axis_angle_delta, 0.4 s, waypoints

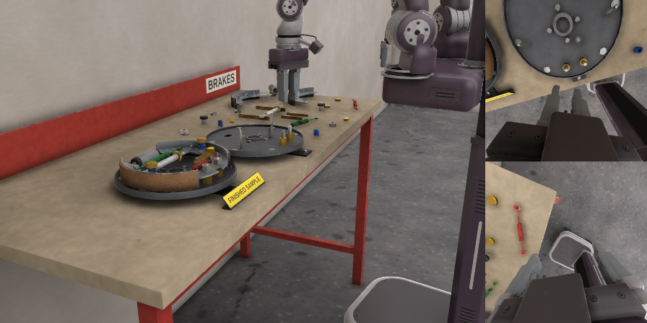R 289 -380 1009, 1 0 -100, -75 -66 -1, 94. L 307 359 1013, 1 1 -100, -34 -94 -1, 24. Base. Camera -362 1445 1269, 57 -75 -32, -80 -60 -2

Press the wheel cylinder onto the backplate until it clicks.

right position: 0.3 0.0 -0.1; rotation: -0.32 0.95 0.04 0.1
left position: 0.2 0.0 -0.1; rotation: 0.03 -0.25 0.97 0.5
base: 6.5 0.1 9.0
